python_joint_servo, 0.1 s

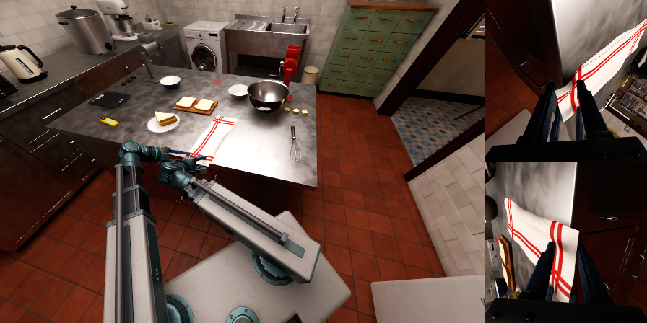R joints -28 9 10 -49 -79 -11, 544 -112 10, 51 -57 -64, -45 46 -77, 32. L joints -4 72 73 50 -84 -146, 609 -50 10, 6 -76 -64, 53 -52 67, 32. Torso joints 574. Camera 28 -37 618, 54 -31 -78, -49 -87 0
right.servo_j([-0.481, 0.009, 0.010, -0.860, -1.381, -0.190])
right.gripper.move(0.032)
left.servo_j([-0.069, 0.072, 0.073, 0.869, -1.459, -2.544])
left.gripper.move(0.032)
torso.move(0.574)

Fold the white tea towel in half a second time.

right.servo_j([-0.487, 0.009, 0.010, -0.869, -1.383, -0.183])
left.servo_j([-0.063, 0.071, 0.071, 0.880, -1.457, -2.558])
